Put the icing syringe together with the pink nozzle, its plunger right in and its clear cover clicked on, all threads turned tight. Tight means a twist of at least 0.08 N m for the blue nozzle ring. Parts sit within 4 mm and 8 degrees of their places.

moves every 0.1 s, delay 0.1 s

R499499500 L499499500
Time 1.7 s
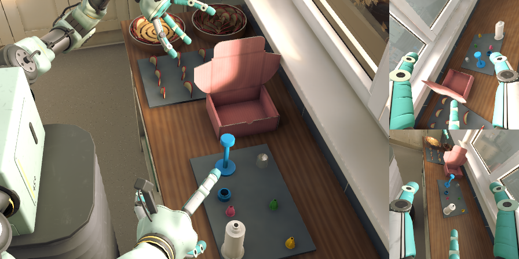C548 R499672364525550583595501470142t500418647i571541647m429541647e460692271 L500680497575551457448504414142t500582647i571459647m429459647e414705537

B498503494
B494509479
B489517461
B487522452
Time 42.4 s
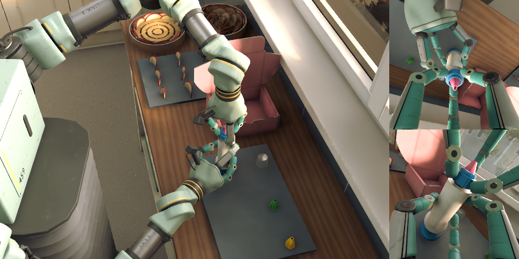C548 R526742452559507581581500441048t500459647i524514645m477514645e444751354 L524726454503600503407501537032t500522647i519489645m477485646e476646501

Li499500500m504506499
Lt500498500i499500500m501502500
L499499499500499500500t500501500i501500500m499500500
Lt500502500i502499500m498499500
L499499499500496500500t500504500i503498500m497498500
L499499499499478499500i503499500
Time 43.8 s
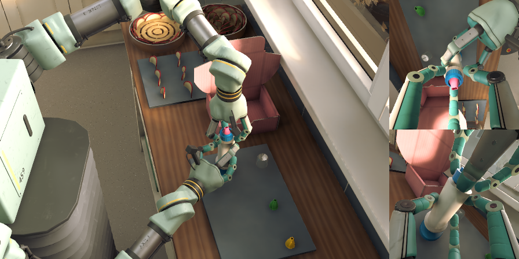C548 R526742452558506581581500441048t500459647i524514645m477514645e444751354 L524726453503600503429504430041t500529646i524487646m475485647e476649502

L501498499498422498500m501502499
L501498500498422497500
L501498500498422497500
L501499501498422497500
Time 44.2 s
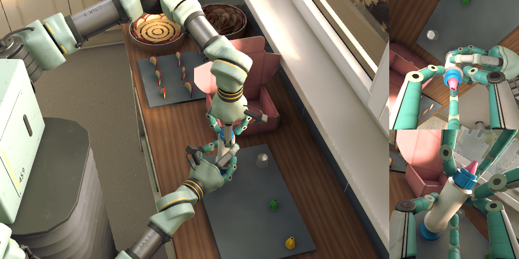C548 R526742452558506581581500441048t500459647i524514645m477514645e444751353 L525726453503600503503503400042t500529646i524486646m475485647e477650502

L500499501498422497500m502502500
L500499501497422497500
L499498501498422497500e501506501
L499498501497422498500
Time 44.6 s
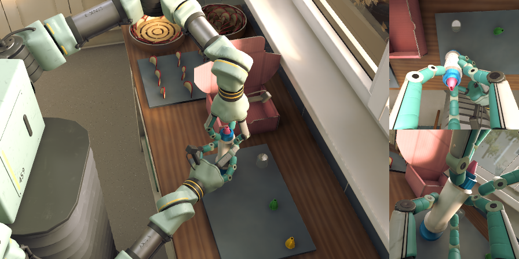C548 R526742452558506581581500441048t500459647i524514645m477514645e444751354 L525726454503600503575500434041t500529646i524486646m476486646e477653503

L498498501498422498500
L498499502498422498500m499500500
L498499501498422498500m499499500
L497499501498422497500
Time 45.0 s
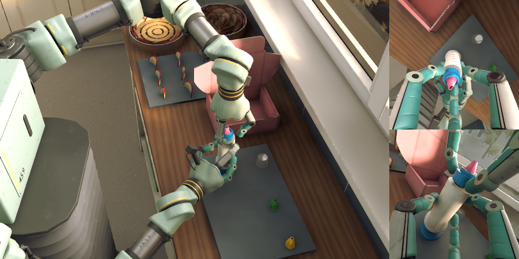C548 R526742452558506581581500441048t500459647i524514645m477514645e444751354 L525726455503600503599497510040t500529646i525486646m476487646e477654504

L497499500498422497500
L496499500498422497500
L496498499498422498500
L497499499498422498500
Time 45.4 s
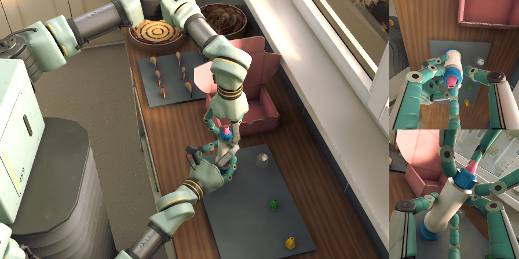C548 R526742452558506581581500441048t500459647i524514645m477514645e444751354 L525726455503600503560496580041t500529646i525486646m475486647e477657505

L497498499498422498500
L497499498498422497500
L497499498498424497500e501511501
L497499498498434498500
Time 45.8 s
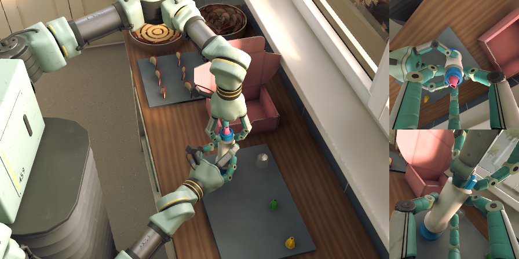C548 R526742452558506581581500441048t500459647i524514645m477514645e444751354 L524726455503600503482497598041t500529646i525486646m475486647e477661506

L498498498498448498500
L498498498499460499500
L499498498499466499500
L498499497499469499500e503521498
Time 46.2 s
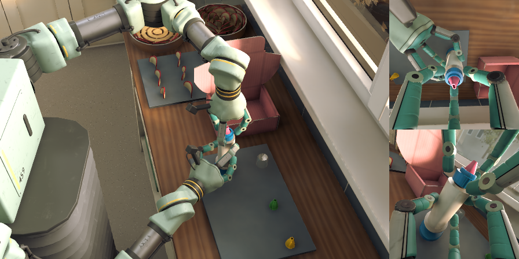C548 R526742452558506581581500441048t500459647i524514645m477514645e444751354 L524726455503600503428500570041t500529646i525486646m475486647e477664507

Re502500500 L499499497499469499500e504545496
L499499498499468499500e505562492
L499499499499466499500
L499499500499465499500
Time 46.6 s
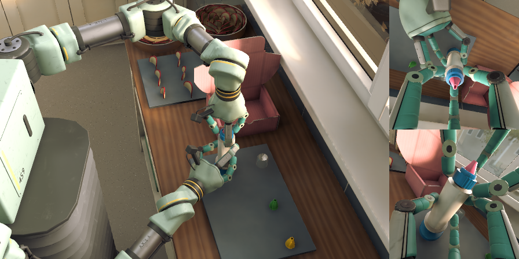C548 R526742452558506581581500441048t500459647i524514645m477514645e444751354 L524726454503600503410501543041t500529646i525486646m475486647e478673506

L499499499499469499500
L498499498499478499500
hold
hold
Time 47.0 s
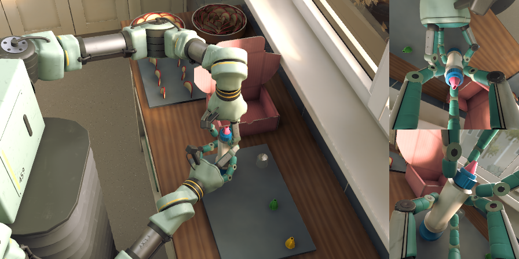C548 R526742452558506581581500441048t500459647i524514645m477514645e444751354 L524726454503600503401502511041t500529646i525486646m475486647e478688503

hold
hold
hold
L499498499501501500500t500496500i496502500m504503500
hold
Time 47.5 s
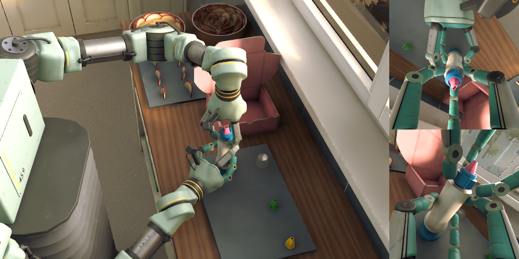C548 R526742452558506581581500441048t500459647i524514645m477514645e444751354 L523726454503600503400503506041t500529646i525486646m475485647e478690502

L499498499500502500500t500496500i496502500m500501500
L499499499500506500500t500496500i496502500m499499499
L499499500501525501500t500496500i496502500e500488504
L499499501502546501500t500496500i496502500
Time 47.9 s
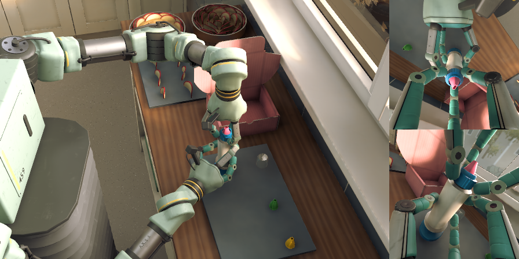C548 R526742452558506581581500441048t500459647i524514645m477514645e444751354 L524726454503600503401503510034t500524646i520488646m475486647e478690502

L499498502502563502500t500499500i500501500m501500500
L500499502502572502500t500497499i496503498m506503499e500473507
L500499502502576502500t500495498i493505497m508505498
L501499502502577502500
